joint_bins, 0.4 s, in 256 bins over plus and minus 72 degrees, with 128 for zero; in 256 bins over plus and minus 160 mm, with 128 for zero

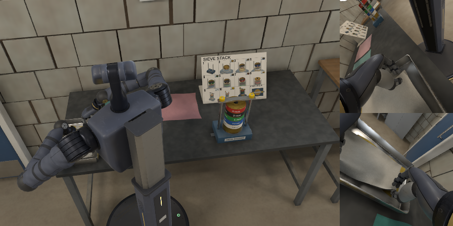R joints 68 35 -93 103 55 -42 22, 497 -22 37, 1 2 -100, 56 83 3, 13, tips 15 31 124, 22 58 125, 6 59 125, -10 41 62, -21 40 57. L joints 35 40 -57 115 85 -82 -64, 325 83 37, -1 -2 -100, 56 83 -2, 13, tips 15 -30 124, 22 -57 126, 7 -59 125, -10 -40 63, -21 -39 56. Torso joints 662. Base. Camera -784 448 1324, 55 -47 -69, -67 -74 -3

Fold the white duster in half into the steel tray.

128 128 128 128 128 128 128 60 128 128 128 128 129 128 128 128 129 128 128 128 128 128 128 128 128 128 128 128 128 128 63 128 128 128 128 128 127 128 125 128 128 128 129 127 128 130 128 128 128 128
